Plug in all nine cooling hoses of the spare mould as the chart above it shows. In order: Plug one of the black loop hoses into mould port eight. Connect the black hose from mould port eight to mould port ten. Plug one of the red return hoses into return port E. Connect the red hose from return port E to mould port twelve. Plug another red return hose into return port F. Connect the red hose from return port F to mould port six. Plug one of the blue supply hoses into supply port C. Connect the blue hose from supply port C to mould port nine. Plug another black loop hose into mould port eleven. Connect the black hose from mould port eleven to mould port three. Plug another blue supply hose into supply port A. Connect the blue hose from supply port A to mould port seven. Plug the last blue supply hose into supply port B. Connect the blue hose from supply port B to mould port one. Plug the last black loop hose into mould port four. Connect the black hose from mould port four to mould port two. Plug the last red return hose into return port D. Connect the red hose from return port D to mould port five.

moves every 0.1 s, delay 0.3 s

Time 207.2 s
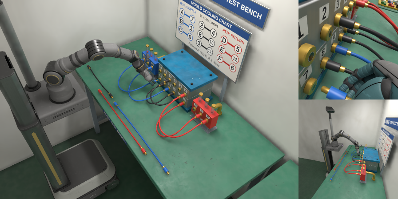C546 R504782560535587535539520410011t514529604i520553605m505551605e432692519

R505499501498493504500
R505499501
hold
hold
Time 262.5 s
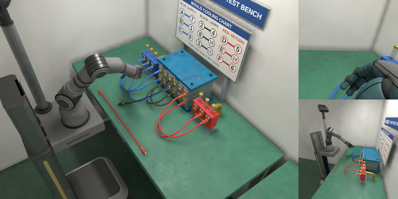C546 R458758547449585516512489599027t512519605i520559605m505559605e443674465

R500501497500496498500
hold
hold
hold
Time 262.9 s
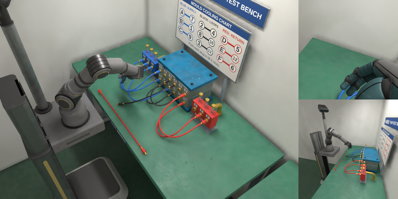C546 R457761541459591505484488598027t512519605i520559605m505559605e445675466

B500497500
B500486500
B500471500
B500459501
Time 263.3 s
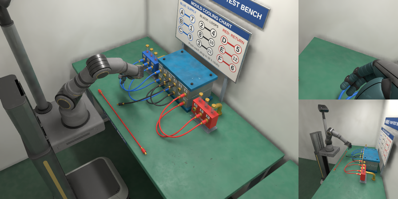C546 R457761541459591504483488598027t512519605i520559605m505559605e445675466

B501457501
B501465500
B500480500
R498500503
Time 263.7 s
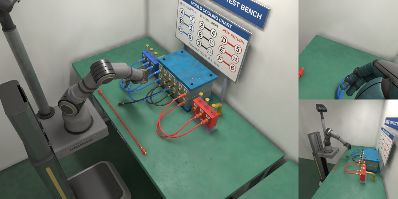C546 R462761532459591504483488598027t512519605i520559605m505559605e450675456

hold
hold
hold
hold
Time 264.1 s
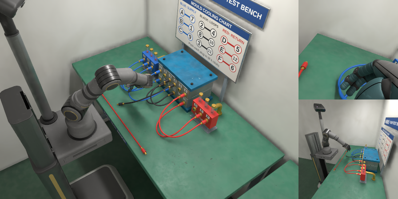C546 R468761523459591504483488598027t512519605i520559605m505559605e456675448

hold
R500501500
R498510500
R495520500
R492530500
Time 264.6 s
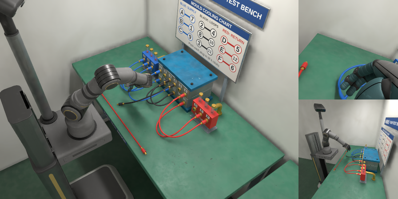C546 R468761524459591504483488598027t512519605i520559605m505559605e456675448

R490536500
R489539501
R489539501
R491534500
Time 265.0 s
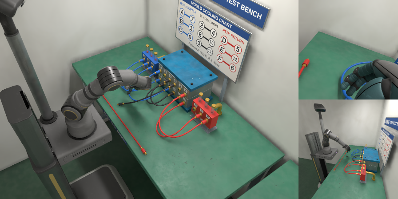C546 R466768524459591504482488598027t512519605i520559605m505559605e459678448

R492527500
R495517500
hold
hold
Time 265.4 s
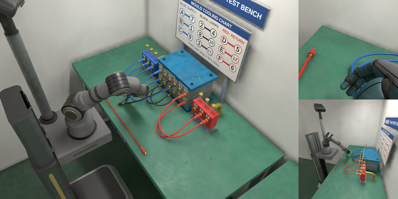C546 R462781524459591504482488598027t512519605i520559605m505559605e466686449

hold
R499498498501505498500
R498496496501510495500
R496494494501515493500
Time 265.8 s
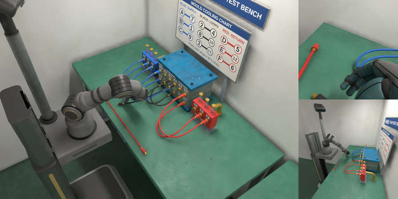C546 R461786524459591504482488598027t512519605i520559605m505559605e468689449

R495495493501517491500
R494502494500516492500
R494509496500513493500
R494514500500508496500
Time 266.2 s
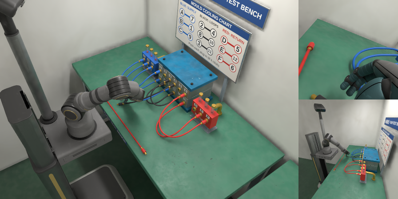C546 R460785524463593508490488599027t512519605i520559605m505559605e466687444

R494517502
R495516502
R497513502
R498508501
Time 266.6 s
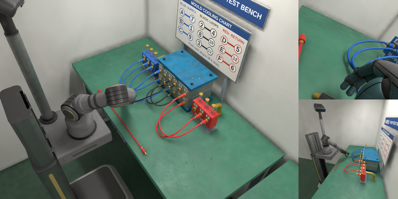C546 R458787522475596514508488599027t512519605i520559605m505559605e466690435

hold
hold
Rt500504500i500497500m500498500
Rt500506500i500495500m500492500
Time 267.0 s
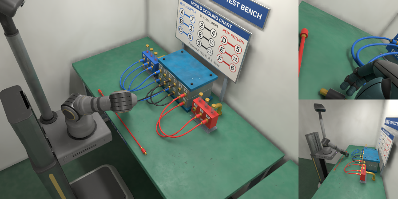C546 R457792523475596514509487599027t512519605i520559605m505559605e469696434

Rt500506500i500494500m500490501
Rt500505500i500494500m500496500
Rt500505500i500494500m500496500
Rt500505498i500498499m500497498
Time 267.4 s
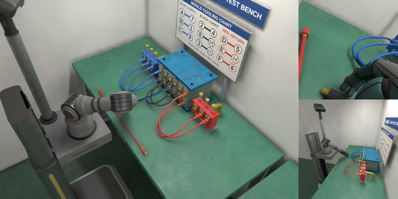C546 R457793523475596514508487599019t513523605i520556606m505555605e469697434

Rt501512496i499496498m500494497
Rt501514495i499495498m500493497
Rt501513496i499495498
Ri499494498m499493497
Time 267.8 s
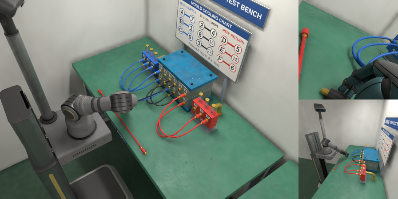C546 R457793523475596514508487599014t513525605i520552605m505551605e469697434

Rm499492497
Rt501513496
hold
Rt501514496i499493498
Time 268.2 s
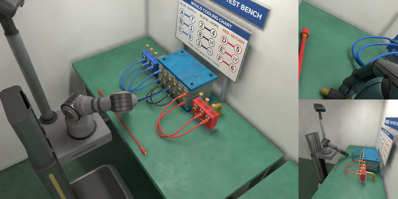C546 R457793523475596514508487599012t513527604i520552605m505551605e469697434

R501498500t501514495
R501490500500503500500t501515495m500492496
R501481500499506501500
R502472501499511502500t501515495i498492497m500492496
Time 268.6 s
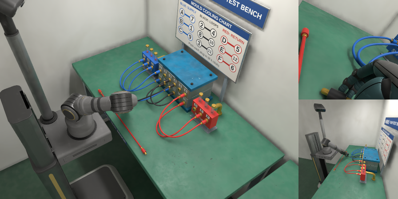C546 R457793523475596514508487599012t513527604i520552605m505551605e469697434

R505469502498515502500t501516495
R509472504498519503500t501517494i498491497m499491496
R513478505498521503500
R515484506499522503500
